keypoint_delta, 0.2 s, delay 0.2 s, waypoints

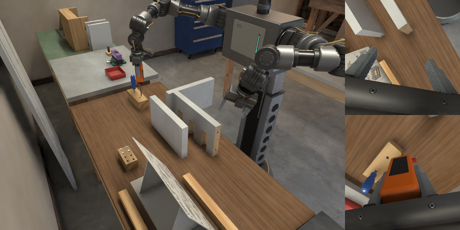R -201 656 1321, -1 100 1, -6 1 -100, 42. L 244 594 842, -20 93 31, 93 27 -23, 88. Base. Camera 937, -1 59 81, 100 1 0

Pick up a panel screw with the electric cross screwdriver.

R505498484525501483478501518 L501500501500500498500500499 B501500501
